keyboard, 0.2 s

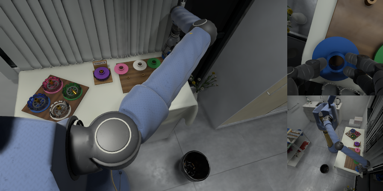R 274 961 978, -3 100 -2, -85 -4 -52, 34, tips 0 -28 176, 15 29 178, -15 28 178. Base. Camera 1908, 6 86 51, 100 -7 0

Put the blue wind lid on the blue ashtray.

> a1 r25 s1 x15
